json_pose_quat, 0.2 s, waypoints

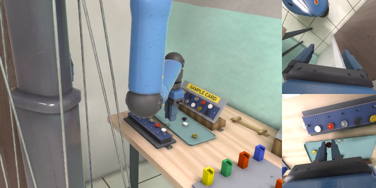R 336 -204 75, 0 -1 -100, 57 82 -1, 19. L 371 341 137, 0 0 -100, 5 100 0, 94. Base. Camera -652 -490 617, 84 36 -40, 40 -92 2
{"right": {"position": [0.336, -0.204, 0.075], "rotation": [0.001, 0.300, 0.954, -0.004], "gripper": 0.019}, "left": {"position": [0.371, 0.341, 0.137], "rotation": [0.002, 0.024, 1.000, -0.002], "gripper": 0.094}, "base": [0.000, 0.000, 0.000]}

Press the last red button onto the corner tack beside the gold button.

{"right": {"position": [0.335, -0.150, 0.085], "rotation": [0.000, 0.295, 0.956, -0.001], "gripper": 0.000}, "left": {"position": [0.371, 0.341, 0.136]}}
